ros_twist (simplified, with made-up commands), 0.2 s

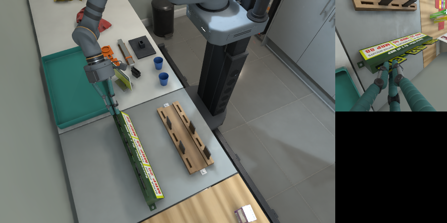R 631 257 981, 1 61 -80, -50 69 52, 10. Camera 632 765 1722, -22 -48 -85, -91 42 0

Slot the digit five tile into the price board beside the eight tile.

twist: {linear: {x: 0.001, y: 0.001, z: -0.024}, angular: {x: 0.00, y: 0.00, z: 0.00}}
gripper: {position: 0.000}
